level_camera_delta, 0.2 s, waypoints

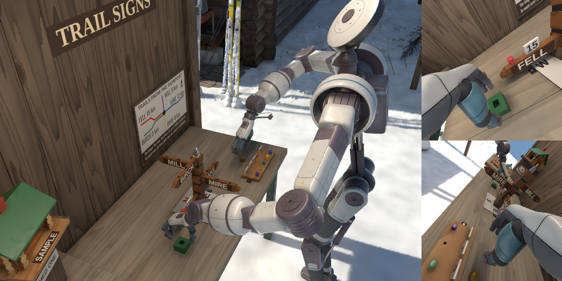R 137 1210 1721, -9 99 5, -59 -1 -80, 61, tips 21 17 153, 30 98 154, 6 98 155. L -163 1279 1170, -1 100 0, 90 1 -43, 76, tips 21 -9 153, 30 -106 154, 5 -106 154. Base. Camera 1347, -2 56 83, 100 3 0

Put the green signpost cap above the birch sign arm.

R503502537497518496501t500500500i500500500 L500500500500500500501t500501500i500500500m500500500 B500500500
